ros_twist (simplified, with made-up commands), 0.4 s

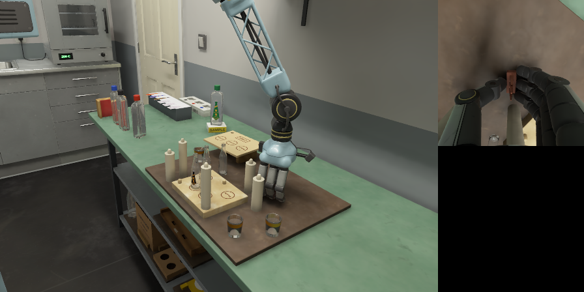R 605 -516 37, -1 0 -100, -100 -8 1, 17, tips 0 -21 176, 30 19 178, 0 20 178, -30 18 177. Base. Camera -187 -835 550, 76 51 -40, 57 -82 2

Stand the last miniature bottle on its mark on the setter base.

twist: {linear: {x: 0.000, y: 0.000, z: 0.004}, angular: {x: 0.00, y: 0.00, z: 0.00}}
gripper: {position: 0.002}
thumb: {thumb_x: 0.000, thumb_y: 0.000, thumb_z: 0.000}
index: {index_x: 0.000, index_y: 0.000, index_z: 0.000}
middle: {middle_x: 0.000, middle_y: 0.000, middle_z: 0.000}
ring: {ring_x: 0.000, ring_y: 0.000, ring_z: 0.000}
cmd_vel: {linear: {x: 0.000, y: 0.000}, angular: {z: 0.000}}
